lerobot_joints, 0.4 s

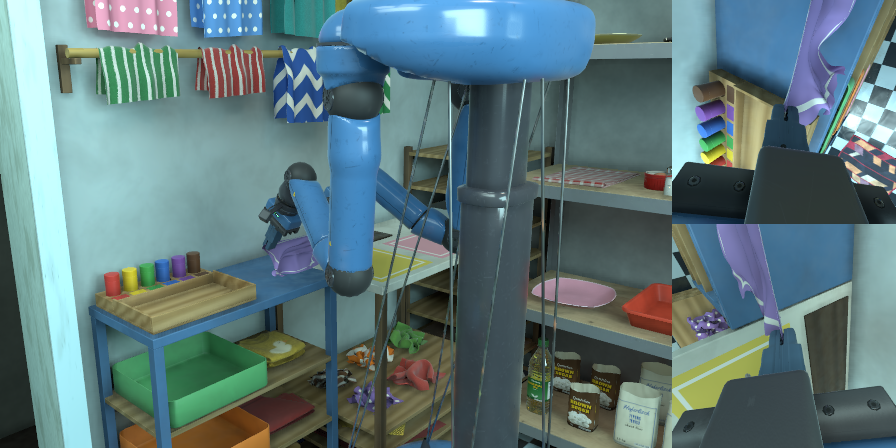R joints -21 -3 130 -11 -96 -73, 475 -111 871, 54 0 -84, 84 0 54, 2. L joints -23 -2 129 -12 -96 -71, 476 99 872, 54 0 -84, -84 0 -54, 2. Torso joints 598. Base. Camera -748 1151 1323, 66 -71 -24, -73 -68 -1
{"right_j1.pos": -20.9, "right_j2.pos": -2.8, "right_j3.pos": 129.9, "right_j4.pos": -11.3, "right_j5.pos": -96.3, "right_j6.pos": -73.2, "right_grip.pos": 2, "left_j1.pos": -23.0, "left_j2.pos": -2.2, "left_j3.pos": 129.2, "left_j4.pos": -12.4, "left_j5.pos": -96.2, "left_j6.pos": -71.5, "left_grip.pos": 2, "t1.pos": 598.2, "forward.pos": 0.0, "left.pos": 0.0, "turn_left.pos": 0.0}

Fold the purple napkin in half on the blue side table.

{"right_j1.pos": -16.9, "right_j2.pos": 4.7, "right_j3.pos": 118.3, "right_j4.pos": -6.4, "right_j5.pos": -102.0, "right_j6.pos": -75.4, "right_grip.pos": 0, "left_j1.pos": -18.8, "left_j2.pos": 5.4, "left_j3.pos": 117.5, "left_j4.pos": -7.2, "left_j5.pos": -102.4, "left_j6.pos": -73.9, "left_grip.pos": 3, "t1.pos": 598.2, "forward.pos": -0.1, "left.pos": -0.2, "turn_left.pos": 0.0}
